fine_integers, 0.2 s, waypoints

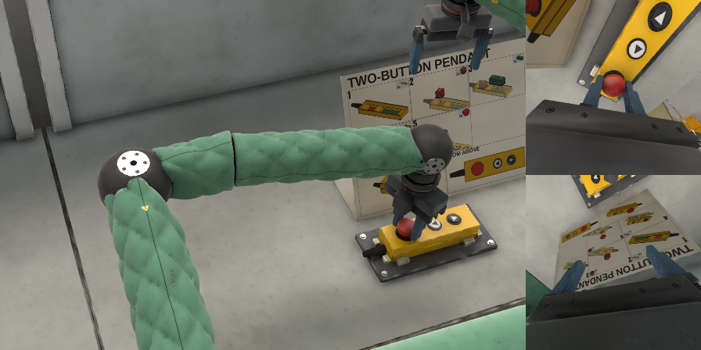R 822 -254 314, 0 0 -100, 0 100 0, 110. L 638 -168 74, 0 0 -100, -86 -51 0, 36. Camera -265 303 1222, 68 -14 -72, -16 -99 3
82241,-25417,31408,7,31398,62,11000,63843,-16759,7411,27336,-15476,16,3593

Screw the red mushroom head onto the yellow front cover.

82245,-25425,31398,5,31397,68,11000,63821,-16780,7273,26417,-17003,-7,4693
